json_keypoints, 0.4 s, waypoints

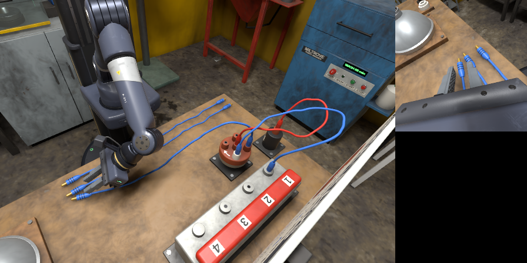R 467 -288 53, -29 -77 -57, -94 34 1, 26. Base. Camera 886 -295 661, -47 48 -74, 66 75 7
{"arm": {"points": [501.0, -195.2, 121.6, 488.5, -295.5, 52.9, 444.9, -279.5, 53.1]}, "base": [0.0, 0.0, 0.000]}

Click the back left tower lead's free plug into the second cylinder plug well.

{"arm": {"points": [502.1, -211.0, 90.3, 491.1, -310.9, 20.7, 447.4, -295.3, 20.7]}, "base": [-0.1, 0.0, 0.000]}
